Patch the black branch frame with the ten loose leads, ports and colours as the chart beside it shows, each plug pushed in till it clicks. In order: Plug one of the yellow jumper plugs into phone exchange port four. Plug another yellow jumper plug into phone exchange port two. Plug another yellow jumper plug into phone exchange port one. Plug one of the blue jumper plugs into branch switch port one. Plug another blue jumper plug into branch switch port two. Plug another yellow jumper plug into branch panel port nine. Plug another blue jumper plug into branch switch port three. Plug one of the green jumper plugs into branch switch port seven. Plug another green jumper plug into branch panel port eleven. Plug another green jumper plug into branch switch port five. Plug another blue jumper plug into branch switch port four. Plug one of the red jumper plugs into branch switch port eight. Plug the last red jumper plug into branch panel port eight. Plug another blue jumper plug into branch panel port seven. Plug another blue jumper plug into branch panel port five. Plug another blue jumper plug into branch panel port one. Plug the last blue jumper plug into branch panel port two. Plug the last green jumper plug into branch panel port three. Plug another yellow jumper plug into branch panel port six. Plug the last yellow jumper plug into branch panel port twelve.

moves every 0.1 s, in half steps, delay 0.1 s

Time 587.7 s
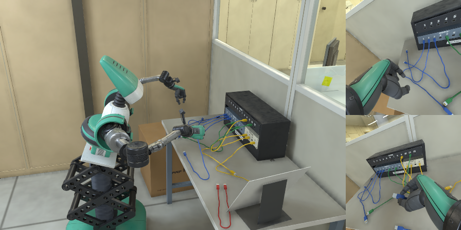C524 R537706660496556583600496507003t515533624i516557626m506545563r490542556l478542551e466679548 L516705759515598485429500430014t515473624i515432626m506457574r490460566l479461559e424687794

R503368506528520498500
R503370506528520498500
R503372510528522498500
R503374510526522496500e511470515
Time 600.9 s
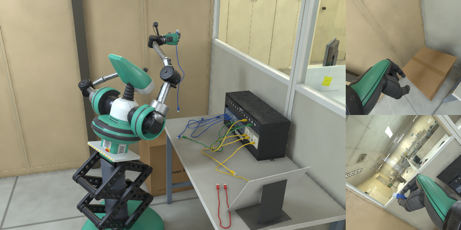C524 R507597797525500597597498475002t516535624i516559626m506545563r490543556l478542551e499636687 L445705815521598498490500400014t515473624i515432626m506457574r490460566l479461559e352687782

Rt501510497i502488496
hold
hold
hold
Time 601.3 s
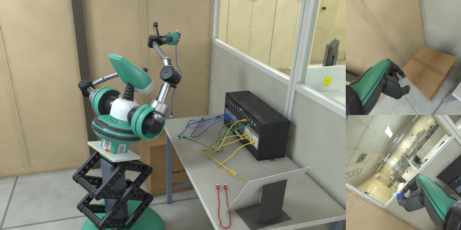C524 R507597797525500597597498475002t516534624i516558626m506545563r490543556l478542551e499636687 L445705815521598498490500400014t515473624i515432626m506457574r490460566l479461559e352687782

hold
hold
hold
hold
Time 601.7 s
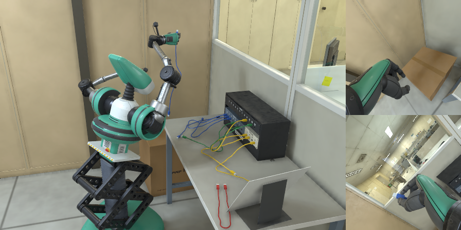C524 R507597797525500597597498475002t516534624i516558626m506545563r490543556l478542551e499636687 L445705815521598498490500400014t515473624i515432626m506457574r490460566l479461559e352687782

hold
hold
hold
hold
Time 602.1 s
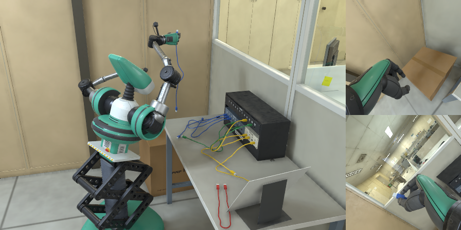C524 R507597797525500597597498475002t516534624i516558626m506545563r490543556l478542551e499636687 L445705815521598498490500400014t515473624i515432626m506457574r490460566l479461559e352687782

R500502497
R501508496
R501514493
R504520490
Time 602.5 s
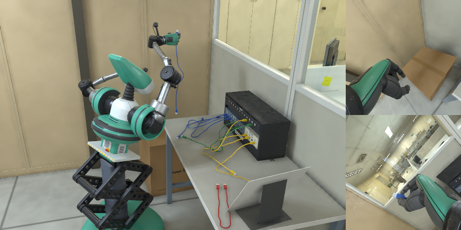C524 R507598796525500597597498475002t516534624i516558626m506545563r490543556l478542551e500636687 L445705815521598498490500400014t515473624i515432626m506457574r490460566l479461559e352687782

R504524487
R504528487500498500500
R504528487
R504528487
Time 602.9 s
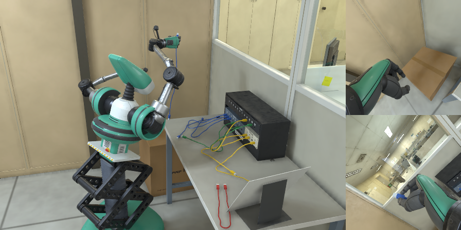C524 R507603794525499597597498475002t516534624i516558626m506545563r490543556l478542551e504636684 L445705815521598498490500400014t515473624i515432626m506457574r490460566l479461559e352687782

R501522490
R501518493
R500514494
R500510497
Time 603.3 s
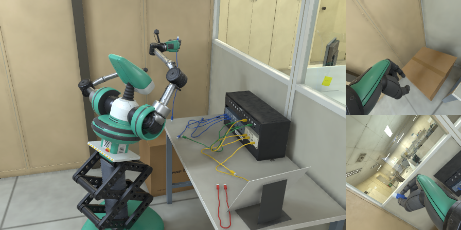C524 R508608792525499597597497475002t516534624i516558626m506545563r490543556l478542551e508637681 L445705815521598498490500400014t515473624i515432626m506457574r490460566l479461559e352687782

R500506500
R500506500
R500508500
R500508500
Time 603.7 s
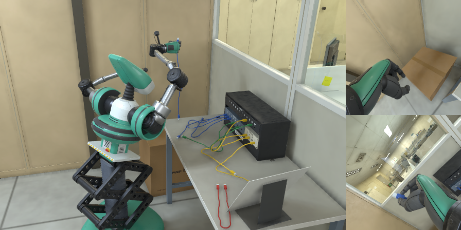C524 R508610792524499597597497476002t516534624i516558626m506545563r490543556l478542551e509637681 L445705815521598498490500400014t515473624i515432626m506457574r490460566l479461559e352687782

R500506500
R499506499
R499506499
R500508500
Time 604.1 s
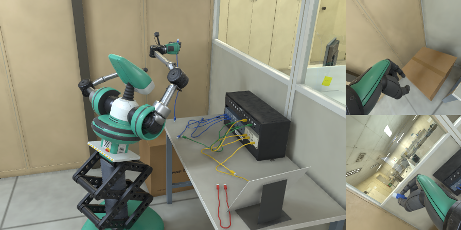C524 R508612792524499597597498476002t516534624i516558626m506545563r490543556l478542551e510638681 L445705815521598498490500400014t515473624i515432626m506457574r490460566l479461559e352687782

R501508499
R501508496
R507512484497502500500
R515518473493506501500
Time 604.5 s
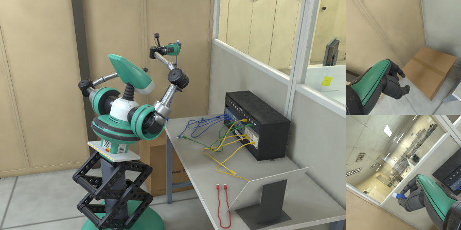C524 R508613791524500597597497476002t516534624i516558626m506545563r490543556l478542551e511638681 L445705815521598498490500400014t515473624i515432626m506457574r490460566l479461559e352687782

R527526453490508504500
R536534435487510504500t500511497i502486495
R545542423484512504500t500513496i503484494e539498440
R548552418483514506500t501516495i504482493
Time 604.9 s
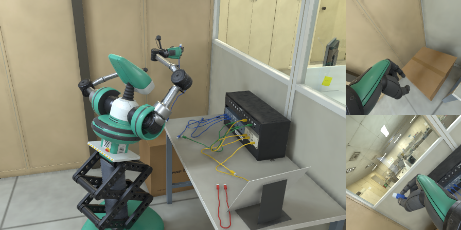C524 R513619783529506595596498471002t515534624i516558626m506545563r490543556l478542551e516638674 L445705815521598498490500400014t515473624i515432626m506457574r490460566l479461559e352687782

R546564419483514506500t502519493i504480492
R545578423483514506500t503521492i503478491
R543590430484512507500t504523491i500477489
R539598435486512509500t506523491
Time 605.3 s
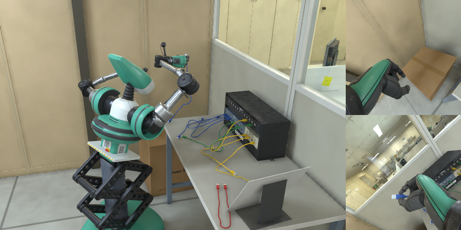C524 R523632766538518591593497462001t513535624i520557626m506545563r490543556l478542551e525640662 L445705815521598498490500400014t515473624i515432626m506457574r490460566l479461559e352687782

R538604436486512509500
R538604436486510506500
R538604436486510506500e529534456
R541604439486512509500e524532459
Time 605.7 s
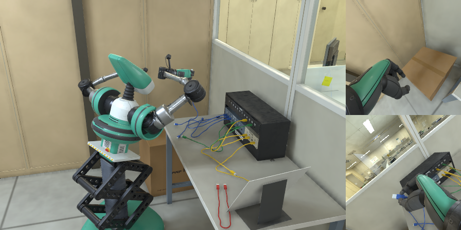C524 R531653752543528586590497456001t513535624i518557626m506545563r490543556l478542551e533647652 L445705815521598498490500400014t515473624i515432626m506457574r490460566l479461559e352687782

R546602447485518510500
R553600460485522513500t507523491
R565594474483530514500
R575592487483536517500t507520492i502480491e504508524
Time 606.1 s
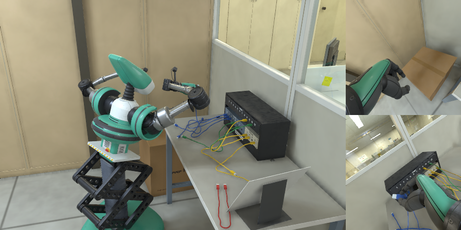C524 R541675741550539577584498446001t514535624i518557626m506545563r490543556l478542551e538654646 L445705815521598498490500400014t515473624i515432626m506457574r490460566l479461559e352687782

R582588497482540519500t506523491i502478490e497502542
R586586501482542521500t505524490i503477489e492496551
R589588504482544521500i504477490e496510561
R591584505483544520500e499524566
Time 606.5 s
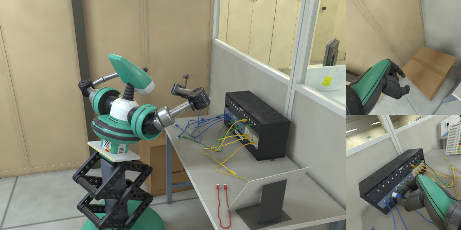C524 R559695739562555556567500425002t517534624i517557626m506545563r490543556l478542551e538656654 L445705815521598498490500400014t515473624i515432626m506457574r490460566l479461559e352687782

R585582505483542520500
R581580507485536518500t502523491
R572574509487530516500
R564568509493524513500
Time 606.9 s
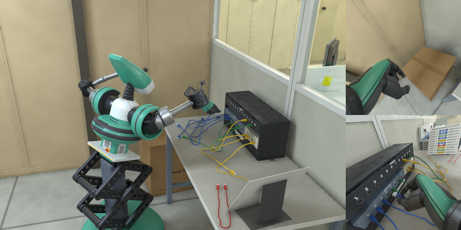C524 R577713739566569529542498409001t518535624i516558626m506545563r490543556l478542551e538663667 L445705815521598498490500400014t515473624i515432626m506457574r490460566l479461559e352687782

R551556511496518510500
R541546510499512507500t501522491i505476489
R528530508499508504500
R518520504
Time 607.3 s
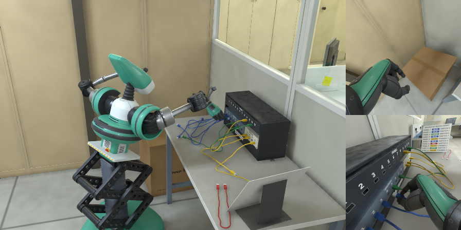C524 R588726741564575516528497404001t518535624i516557626m506545563r490543556l478542551e537672677 L445705815521598498490500400014t515473624i515432626m506457574r490460566l479461559e352687782

R507508504499502501500t500519493i504479491
R503502500500500500500t498512496i502486495m500501499
Rt498509497i502489496
Rt499510497
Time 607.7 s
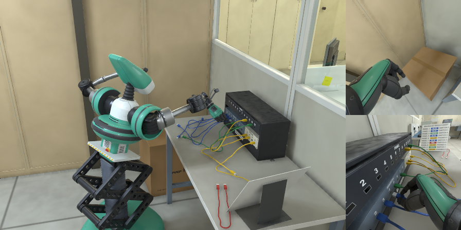C524 R591729741563576514526496404002t517534624i516558626m506545563r490543556l478542551e536675680 L445705815521598498490500400014t515473624i515432626m506457574r490460566l479461559e352687782

hold
Rt501511497
R499498501
hold
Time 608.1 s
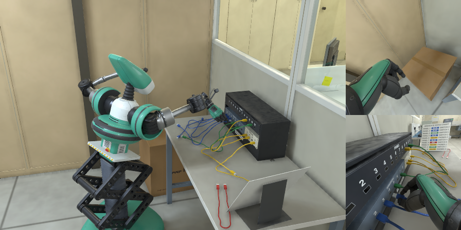C524 R591729741563576515527497404003t515533624i516557626m506546562r490543556l478542551e536675679 L445705815521598498490500400014t515473624i515432626m506457574r490460566l479461559e352687782

hold
hold
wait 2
R504498499497504509500
R507496499496506516500
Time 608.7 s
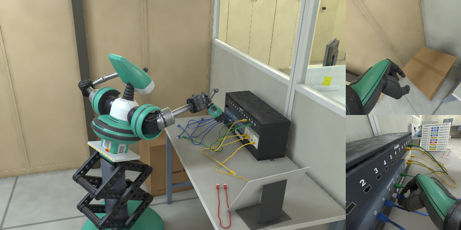C524 R591729741563576515526497404003t515533624i516557626m506546562r490543556l478542551e536675680 L445705815521598498490500400014t515473624i515432626m506457574r490460566l479461559e352687782

R510496499494506520500
R510496499493506518500
R507496499
R501498499499502504500
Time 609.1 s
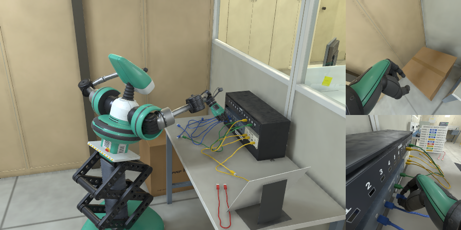C524 R592728741554584509523496403003t515533624i516557626m506546562r490543556l478542551e535676683 L445705815521598498490500400014t515473624i515432626m506457574r490460566l479461559e352687782

hold
hold
hold
hold
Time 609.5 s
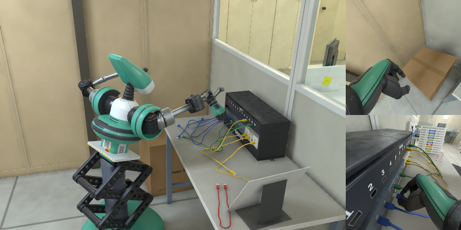C524 R592728741552585508522496403003t515533624i516557626m506546562r490543556l478542551e534677683 L445705815521598498490500400014t515473624i515432626m506457574r490460566l479461559e352687782

R500498500
R497498500
R490498499
R486498494
R490498496
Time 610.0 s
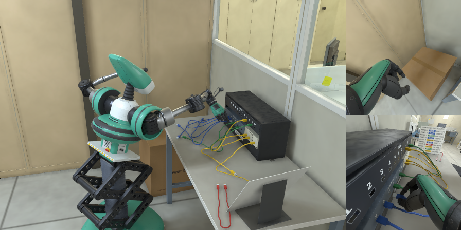C524 R591728741552585508522495403003t515533624i516557626m506546562r490543556l478542551e535676683 L445705815521598498490500400014t515473624i515432626m506457574r490460566l479461559e352687782

hold
hold
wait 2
R497500497 B502500500
R491500494 B504500500
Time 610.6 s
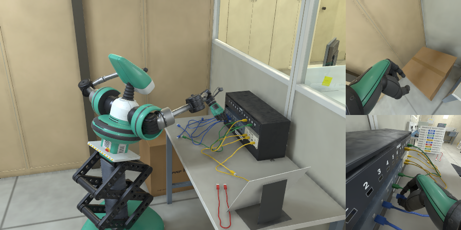C524 R590728740552585508522496403003t515533624i516557626m506546562r490543556l478542551e535676682 L445705815521598498490500400014t515473624i515432626m506457574r490460566l479461559e352687782

R489500492 B507500499
R486500489 B510500499
R481500485 B513500498
R477502486 B514500498
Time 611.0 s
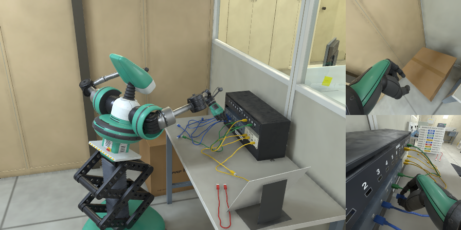C524 R590728740553585508522496403003t515533624i516557626m506546562r490543556l478542551e538675682 L447705816521598498490500400014t515473624i515432626m506457574r490460566l479461559e354687784

R479500485 B515500498
R479498485500498500500 B514500499
R480498486 B513500499
R483500489 B511500499
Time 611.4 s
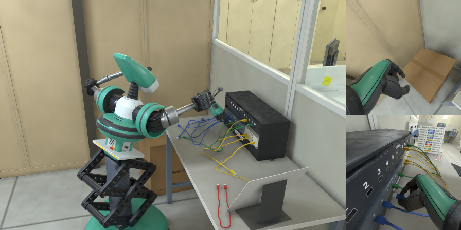C524 R590728740553585508522496403003t515533624i516557626m506546562r490543556l478542551e544673681 L452705821521598497490500401014t515473624i515432626m506457574r490460566l479461559e359687788

R487498490 B508500499
B504500499
R496498496t502512497
hold
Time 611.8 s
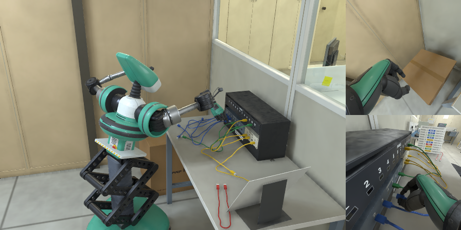C524 R591728741553585508522495403003t515533624i516557626m506546562r490543556l478542551e547672681 L455705823521598497489500401014t515473624i515432626m506457574r490460566l479461559e362687791

hold
hold
hold
hold
